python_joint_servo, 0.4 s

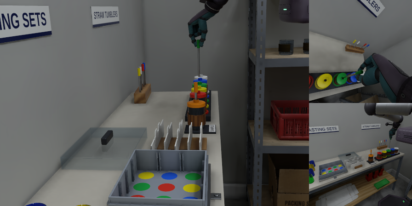R joints -42 86 -77 131 131 58 -72, 429 -160 254, -2 -4 -100, 85 -52 0, 0, tips 15 36 124, 16 58 125, 7 44 66, -10 42 58, -22 41 53. Torso joints 899. Base. Camera 373 1251 385, 16 -95 -25, -99 -16 -5
arm.servo_j([-0.739, 1.500, -1.336, 2.278, 2.279, 1.013, -1.251])
arm.gripper.move(0.000)
arm.move_thumb(0.015, 0.036, 0.124)
arm.move_index(0.016, 0.058, 0.125)
arm.move_middle(0.007, 0.044, 0.066)
arm.move_ring(-0.010, 0.042, 0.058)
arm.move_little(-0.022, 0.041, 0.053)
torso.move(0.899)
base.move(0.000, 0.000, 0.000)

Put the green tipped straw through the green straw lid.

arm.servo_j([-0.730, 1.570, -1.246, 2.256, 2.402, 0.996, -1.280])
arm.move_thumb(0.016, 0.042, 0.123)
arm.move_index(0.017, 0.053, 0.124)
arm.move_ring(-0.010, 0.041, 0.059)
arm.move_little(-0.021, 0.041, 0.053)
